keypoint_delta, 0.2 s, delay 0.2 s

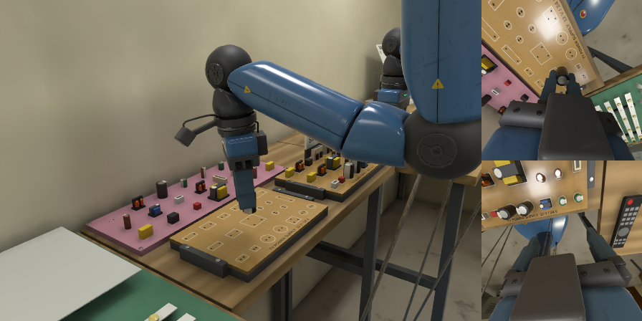R 364 289 951, 0 100 0, 61 0 79, 94. L -2 295 634, 8 100 1, 15 0 -99, 23. Camera 382, -1 34 94, 100 4 0

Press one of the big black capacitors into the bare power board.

R500500500 L529527494487500501516500481
